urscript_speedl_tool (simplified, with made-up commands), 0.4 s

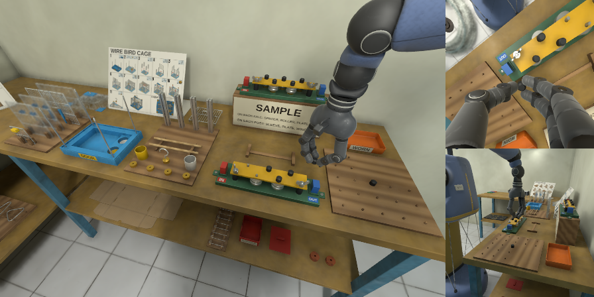R 285 431 436, 1 100 0, -60 0 80, 5, tips 0 -15 176, 15 13 178, -15 13 178. Camera 545, 0 67 74, 100 0 0

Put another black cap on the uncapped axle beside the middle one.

speedl(in_tool([0.220, 0.143, 0.007, -0.01, 0.00, 0.05]), a=5)
rq_move(255)
set_thumb([0.000, 0.000, 0.000])
set_index([0.000, 0.000, 0.000])
set_middle([0.000, 0.000, 0.000])
